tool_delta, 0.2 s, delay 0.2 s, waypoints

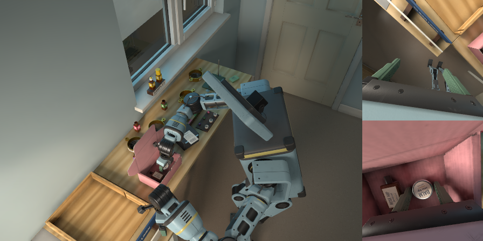R -181 1494 989, -15 99 9, 52 0 86, 58. L -137 1247 552, 0 100 0, 6 0 100, 110. Base. Camera 2362, -4 75 67, 100 6 0

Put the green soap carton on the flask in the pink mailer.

R502500487500500501504 L499500499500500500500 B500500500
